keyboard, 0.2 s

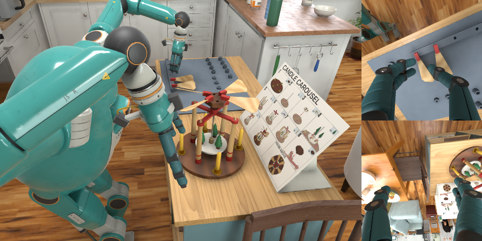R -1 389 416, 34 94 3, -8 0 100, 126, tips 0 -75 146, 12 74 147, -12 74 147. L -17 604 1240, -11 99 0, 32 3 95, 24, tips 0 21 146, 12 -20 146, -12 -20 147. Base. Camera 728, 0 60 80, 100 -1 0

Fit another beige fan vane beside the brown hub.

L> a7 f21 w30 q14
